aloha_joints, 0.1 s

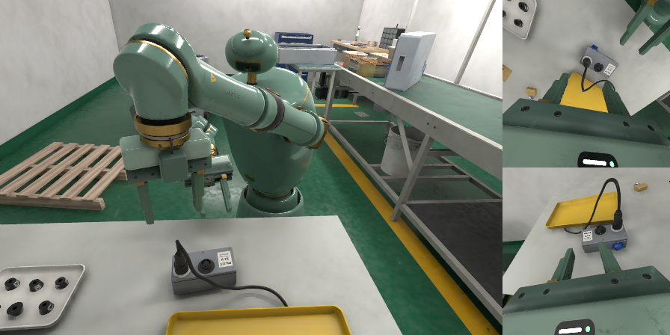R joints 120 -12 -92 75 -128 38 -144, 568 305 100, 38 81 -45, 90 -44 -3, 45. L joints 136 14 -80 7 143 -154 -50, 683 356 196, 2 -1 -100, -96 29 -2, 64. Torso joints 123. Camera 821 659 466, -61 -60 -52, -72 69 4
[2.373, 0.249, -1.401, 0.116, 2.492, -2.690, -0.864, 0.58, 2.098, -0.208, -1.608, 1.309, -2.234, 0.664, -2.513, 0.41, 0.123]

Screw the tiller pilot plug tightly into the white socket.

[2.375, 0.230, -1.408, 0.084, 2.477, -2.685, -0.883, 0.58, 2.098, -0.206, -1.609, 1.311, -2.232, 0.665, -2.514, 0.41, 0.123]
